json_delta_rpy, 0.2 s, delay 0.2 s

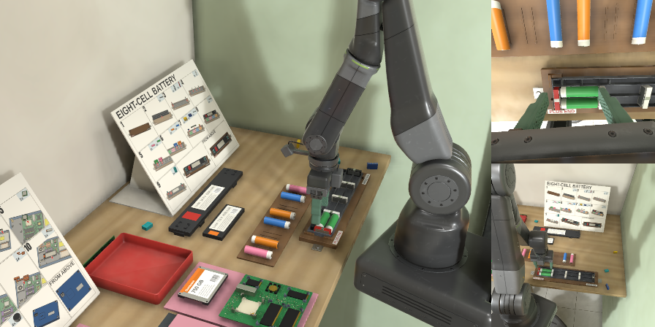R 321 28 63, 0 0 -100, 34 -94 0, 72. Base. Camera -291 1043 842, 56 -67 -49, -77 -64 -1

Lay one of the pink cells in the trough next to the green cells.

{"arm": {"position": {"x": 8.8, "y": 31.0, "z": 4.2}, "rotation": {"roll": -0.2, "pitch": 0.0, "yaw": 16.2}, "grip": 0.70}}
